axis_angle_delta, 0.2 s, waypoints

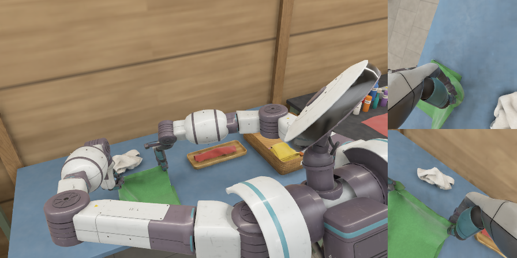R 802 239 934, -17 -1 -98, 98 0 -17, 0, tips 21 47 154, 30 63 155, 5 59 153. L 801 457 938, 57 -47 -67, 62 -29 73, 0, tips 19 -52 153, 29 -68 155, 5 -57 153. Base. Camera -343 499 1898, 78 -29 -55, -38 -93 -4

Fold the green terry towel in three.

right position: 1.2 -0.2 -1.2; rotation: 0.03 1.00 0.00 1.4; thumb: 0.5 3.6 -1.6; index: -0.2 -2.5 -1.2; middle: 0.1 -0.8 -0.5
left position: 1.6 -0.2 -1.3; rotation: -0.31 0.32 0.89 1.1; gripper: 0.0; thumb: 0.6 -3.3 -1.6; index: -0.1 2.5 -1.2; middle: 0.2 0.8 -0.4
base: 0.0 0.0 0.0
